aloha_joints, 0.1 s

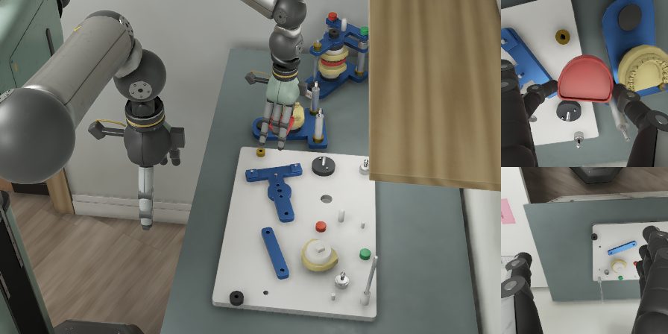R joints 131 37 -104 139 -72 30 103, 350 -134 379, 0 0 -100, 0 100 0, 126, tips 0 -75 145, 23 74 147, 0 74 147, -23 74 147. L joints 79 52 -97 83 -74 -6 14, 549 371 110, 0 2 -100, 30 95 2, 63, tips 0 42 145, 23 -86 142, 0 -38 146, -23 -79 145. Torso joints 896. Base. Camera 585 -939 1223, -6 72 -70, 100 9 0
[1.381, 0.904, -1.689, 1.453, -1.295, -0.106, 0.243, 0.50, 0.000, 0.042, 0.145, 0.023, -0.086, 0.142, 0.000, -0.038, 0.146, -0.023, -0.079, 0.145, 2.292, 0.640, -1.824, 2.422, -1.254, 0.517, 1.793, 1.00, 0.000, -0.075, 0.145, 0.023, 0.074, 0.147, 0.000, 0.074, 0.147, -0.023, 0.074, 0.147, 0.896, 0.000, 0.000, 0.000]

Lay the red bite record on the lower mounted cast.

[1.399, 0.932, -1.698, 1.329, -1.287, -0.060, 0.333, 0.38, 0.000, 0.030, 0.143, 0.023, -0.089, 0.139, 0.000, -0.021, 0.144, -0.023, -0.079, 0.145, 2.291, 0.640, -1.824, 2.422, -1.254, 0.516, 1.792, 1.00, 0.000, -0.075, 0.145, 0.023, 0.074, 0.147, 0.000, 0.074, 0.147, -0.023, 0.074, 0.147, 0.896, 0.000, 0.000, 0.000]
